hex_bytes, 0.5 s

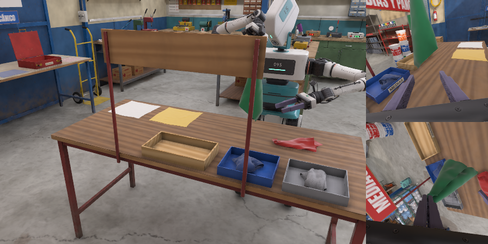R 357 256 1459, -20 67 -72, 77 56 31, 3. L 526 536 1457, -96 26 -10, -11 1 99, 69. Base. Camera 1523, 0 39 92, 100 0 0

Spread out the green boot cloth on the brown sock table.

800800800800800800F5B7BB86795EA6987575C7C7800800800
